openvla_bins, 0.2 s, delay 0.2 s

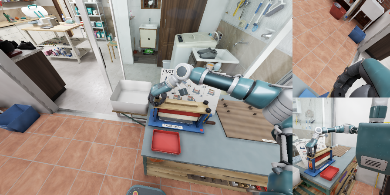R 60 32 574, 0 69 73, -100 -2 2, 18, tips 15 31 124, 24 63 126, 7 64 125, -10 43 56, -22 42 51. Base. Camera 636, 0 -69 -72

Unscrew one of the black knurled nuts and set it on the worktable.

128 128 129 128 74 71 8 128 128 128 128 128 128 128 128 128 128 128 128 128 128 128 128 128 128
